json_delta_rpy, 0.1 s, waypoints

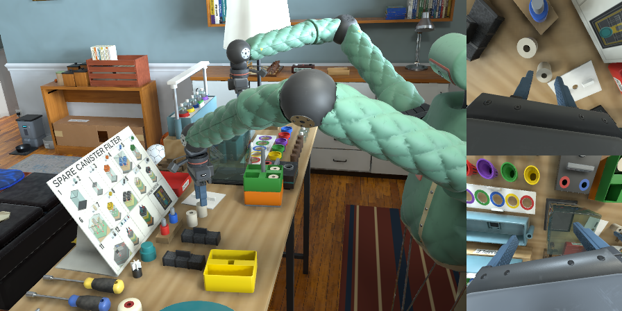R 641 -476 247, 0 0 -100, 0 100 0, 110. L 807 -150 61, 0 0 -100, 28 -96 0, 44. Base. Camera 755 1066 717, -4 -92 -39, -100 7 -5

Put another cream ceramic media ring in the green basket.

{"right": {"position": {"x": 0.4, "y": 0.7, "z": 0.1}, "rotation": {"roll": -0.1, "pitch": -0.1, "yaw": 0.0}}, "left": {"position": {"x": 0.2, "y": 0.4, "z": -10.7}, "rotation": {"roll": -0.1, "pitch": 0.0, "yaw": 0.0}}}
